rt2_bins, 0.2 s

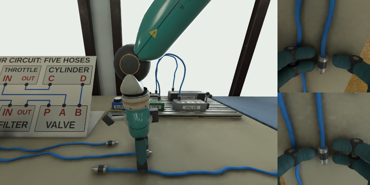R 396 -5 0, 1 -10 -100, 100 4 1, 24, tips 0 -21 129, 12 20 130, -12 20 131. L 370 459 -1, 0 10 -100, -100 -10 -1, 24, tips 0 21 129, 12 -20 130, -12 -20 130. Base. Camera 200 1 233, 96 2 -28, 2 -100 0

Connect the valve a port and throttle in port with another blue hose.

0 128 128 129 128 128 128 225 128 130 128 128 126 128 128 126 128 128 128 129 128 128 128 223 128 126 128 128 130 127 128 130 128 128 128 128
